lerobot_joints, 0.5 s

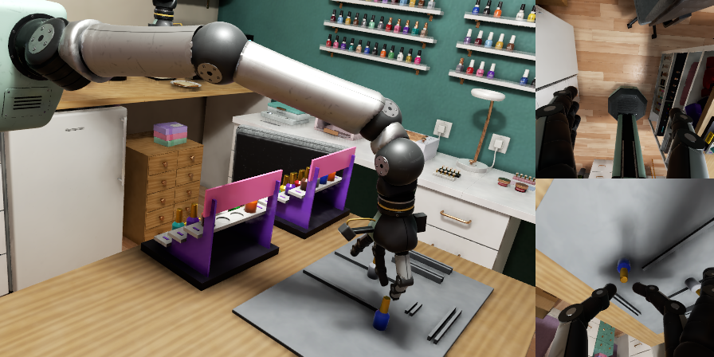R joints -33 107 -16 42 -49 44 14, 310 -889 961, 13 -11 -98, 62 79 -1, 22, tips 0 -21 145, 23 102 129, 0 19 146, -23 102 129. L joints 134 7 -127 78 -71 49 -116, 585 79 1158, 0 0 -100, 0 -100 0, 126, tips 0 76 145, 23 -74 147, 0 -74 147, -23 -74 147. Torso joints 734. Base. Camera -437 -1116 1397, 77 54 -34, 61 -78 14
{"right_j1.pos": -33.0, "right_j2.pos": 107.0, "right_j3.pos": -16.2, "right_j4.pos": 41.6, "right_j5.pos": -49.0, "right_j6.pos": 44.1, "right_j7.pos": 13.9, "right_grip.pos": 18, "right_thumb_x.pos": 0.0, "right_thumb_y.pos": -21.0, "right_thumb_z.pos": 145.2, "right_index_x.pos": 23.0, "right_index_y.pos": 102.4, "right_index_z.pos": 129.2, "right_middle_x.pos": 0.0, "right_middle_y.pos": 18.8, "right_middle_z.pos": 146.1, "right_ring_x.pos": -23.0, "right_ring_y.pos": 102.3, "right_ring_z.pos": 129.1, "left_j1.pos": 134.5, "left_j2.pos": 7.3, "left_j3.pos": -127.5, "left_j4.pos": 77.9, "left_j5.pos": -71.2, "left_j6.pos": 49.1, "left_j7.pos": -116.2, "left_grip.pos": 100, "left_thumb_x.pos": 0.0, "left_thumb_y.pos": 75.7, "left_thumb_z.pos": 144.9, "left_index_x.pos": 23.0, "left_index_y.pos": -74.0, "left_index_z.pos": 146.6, "left_middle_x.pos": 0.0, "left_middle_y.pos": -74.0, "left_middle_z.pos": 146.6, "left_ring_x.pos": -23.0, "left_ring_y.pos": -74.0, "left_ring_z.pos": 146.6, "t1.pos": 733.6, "forward.pos": 0.0, "left.pos": 0.0, "turn_left.pos": 0.0}

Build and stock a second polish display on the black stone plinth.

{"right_j1.pos": -36.4, "right_j2.pos": 106.7, "right_j3.pos": -14.7, "right_j4.pos": 41.0, "right_j5.pos": -46.8, "right_j6.pos": 44.7, "right_j7.pos": 16.0, "right_grip.pos": 18, "right_thumb_x.pos": 0.0, "right_thumb_y.pos": -21.0, "right_thumb_z.pos": 145.3, "right_index_x.pos": 23.0, "right_index_y.pos": 102.4, "right_index_z.pos": 129.1, "right_middle_x.pos": 0.0, "right_middle_y.pos": 18.6, "right_middle_z.pos": 146.0, "right_ring_x.pos": -23.0, "right_ring_y.pos": 102.4, "right_ring_z.pos": 129.0, "left_j1.pos": 134.5, "left_j2.pos": 7.3, "left_j3.pos": -127.5, "left_j4.pos": 77.8, "left_j5.pos": -71.2, "left_j6.pos": 49.1, "left_j7.pos": -116.2, "left_grip.pos": 100, "left_thumb_x.pos": 0.0, "left_thumb_y.pos": 75.7, "left_thumb_z.pos": 144.9, "left_index_x.pos": 23.0, "left_index_y.pos": -74.0, "left_index_z.pos": 146.6, "left_middle_x.pos": 0.0, "left_middle_y.pos": -74.0, "left_middle_z.pos": 146.6, "left_ring_x.pos": -23.0, "left_ring_y.pos": -74.0, "left_ring_z.pos": 146.6, "t1.pos": 733.6, "forward.pos": 0.1, "left.pos": 0.0, "turn_left.pos": 0.0}
